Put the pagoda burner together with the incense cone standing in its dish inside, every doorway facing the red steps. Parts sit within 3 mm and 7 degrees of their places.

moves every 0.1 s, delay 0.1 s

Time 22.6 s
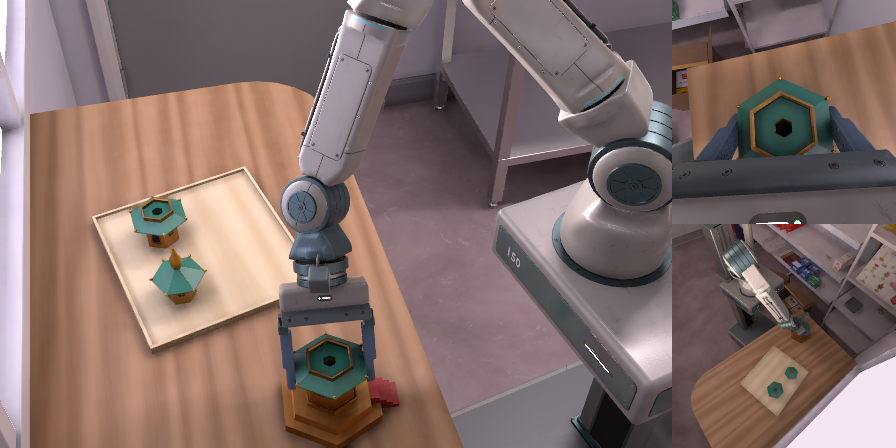C545 R499733410507581441401501489090e532613478

hold
hold
R500501500500500500520
hold
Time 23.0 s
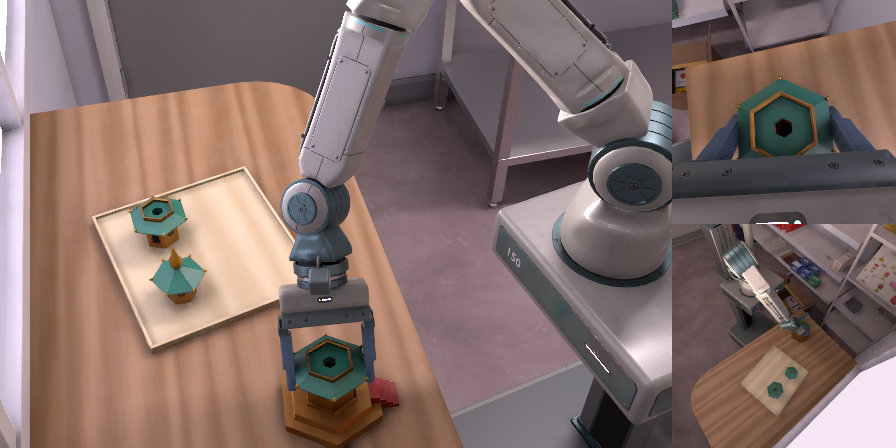C545 R499733410507581441401500489090e532613478

hold
hold
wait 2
R500493500
R500485502500502500500
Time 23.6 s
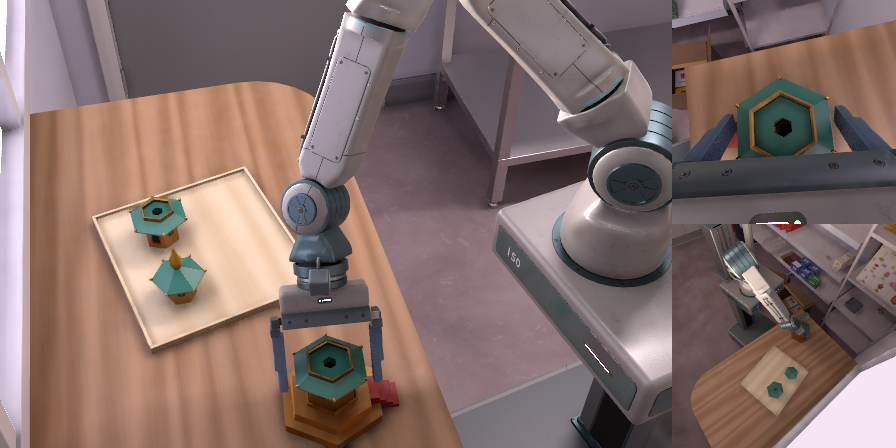C545 R499733410507581441401500489110e532614478

R500478510500508500500
R500476520500515500500
R499480529500518500500
R499487534500519500496e528486520
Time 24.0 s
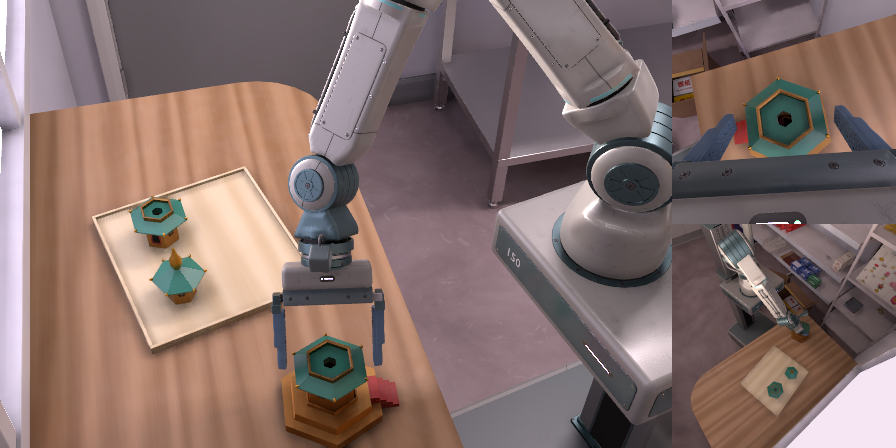C545 R498725414500581441400500500110e540606480

R496492536500519500500
R493493537499519500492
R489495535499518500500
R485497534500518500496
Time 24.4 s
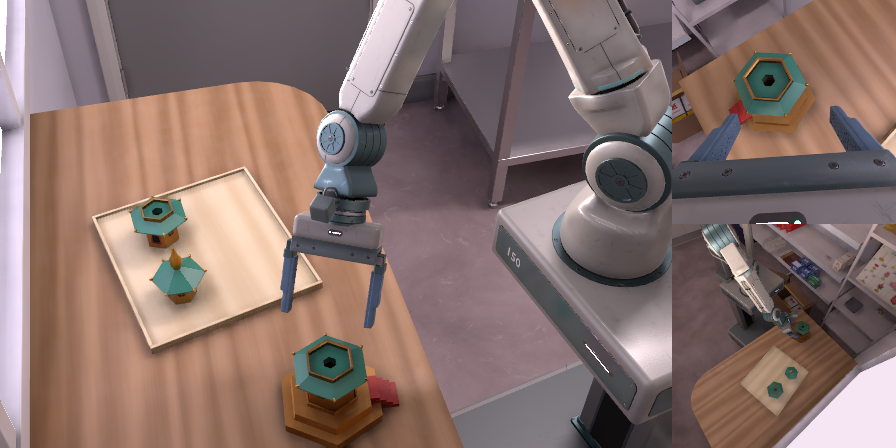C545 R497721429484580443404500528100e551601488

R480498533500518500500
R477498532500519500500
R475499531500519500500
R474499530500519500500
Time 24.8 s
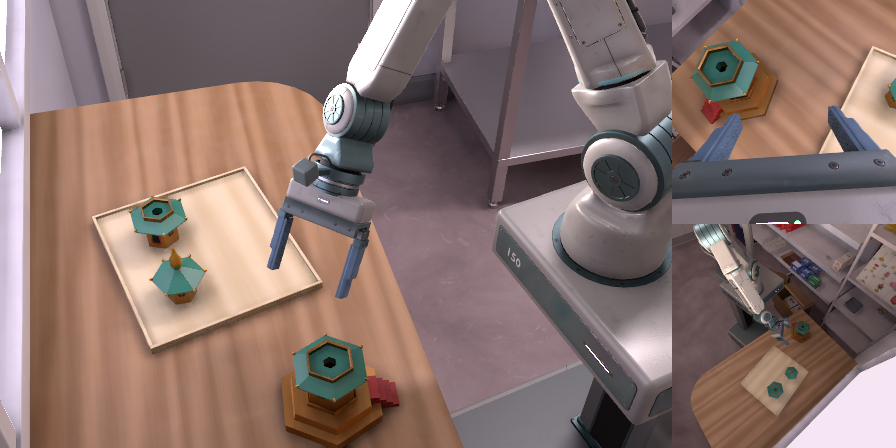C545 R489719444469580449415501553096e555601493

R472500529501519500500
R471501528501519500500
R470502526500518501500
R470502527500519501500
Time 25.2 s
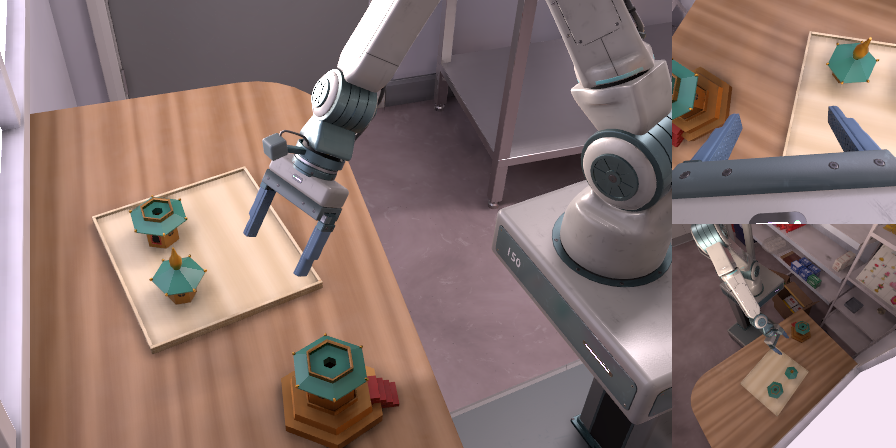C545 R477719456456581460434501575096e554602495

R470502527500519500500
R469502525500519500500
R468503524501519501500
R469503525501519501500e488514510
